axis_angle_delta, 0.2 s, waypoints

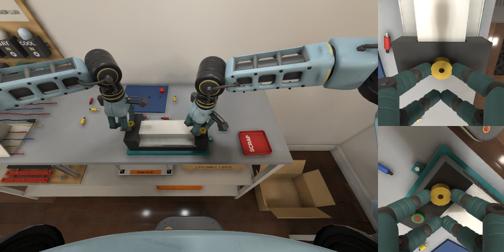R 433 -34 915, 8 6 -99, -62 78 0, 20, tips 18 -18 130, 19 18 131, -19 7 127, -19 -6 127. L 447 227 914, 0 10 -99, -100 1 0, 20, tips 19 19 130, 19 -18 131, -19 -8 127, -19 7 127. Base. Head 0 55. Camera 126 2 1359, 57 0 -82, 0 -100 0

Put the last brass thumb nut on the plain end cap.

right position: 0.0 0.0 0.0; rotation: -0.07 0.04 1.00 0.9; gripper: 0.5; thumb: 0.0 0.8 -0.3; index: 0.0 -1.3 -0.5; middle: 0.0 -0.4 -0.2; ring: 0.0 0.4 -0.2
left position: 0.0 0.0 -0.1; rotation: 0.01 0.01 1.00 0.8; gripper: 0.5; thumb: 0.0 -0.6 -0.2; index: 0.0 0.8 -0.2; middle: 0.0 -0.1 0.0; ring: 0.0 0.0 0.1
base: 0.0 0.0 0.0
